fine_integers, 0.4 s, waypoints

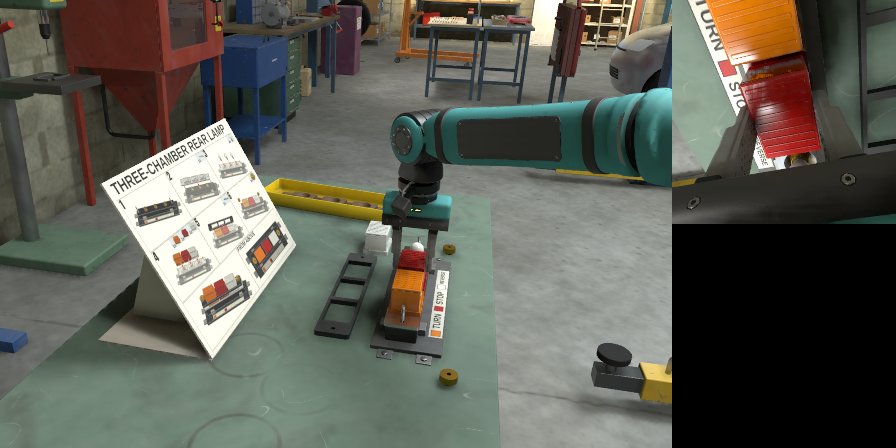R 288 -516 79, 0 0 -100, 92 -39 0, 45. Camera 604 386 546, -18 -90 -39, -98 18 3
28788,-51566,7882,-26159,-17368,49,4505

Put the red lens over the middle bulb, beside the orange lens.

28806,-51560,7760,-26147,-17361,54,6605
